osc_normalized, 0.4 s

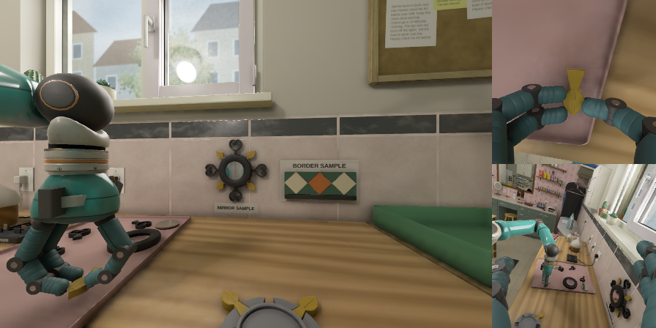R 427 -204 1363, 5 100 -7, 95 -2 32, 126, tips 0 -75 146, 12 74 147, -12 74 147. L 389 248 881, 1 0 -100, 20 -98 0, 13, tips 0 16 129, 12 -15 130, -12 -13 130. Base. Head 6 0. Camera 192 10 1039, 99 11 0, 11 -99 0

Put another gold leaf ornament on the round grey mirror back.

[0.000, 0.000, 0.000, 0.000, 0.000, 0.000, -1.00, 0.000, 0.000, 0.000, 0.000, 0.000, 0.000, 0.000, 0.000, 0.000, 0.036, -0.508, 0.204, -0.064, -0.154, 0.243, 1.00, 0.000, 0.000, 0.000, 0.000, 0.000, 0.000, 0.000, 0.000, 0.000, 0.000, 0.000, 0.000, 0.000, 0.000]
